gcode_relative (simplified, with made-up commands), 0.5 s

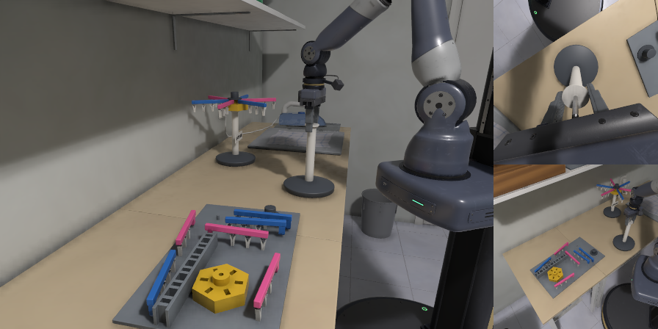R 257 -306 954, -1 0 -100, 70 71 0, 43. Base. Camera 745 665 1178, -26 -91 -31, -96 27 0

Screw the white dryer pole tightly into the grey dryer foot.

G91 G1 X-0.1 Y-0.5 Z-0.1 A0.0 B0.0 C15.6 S57.7
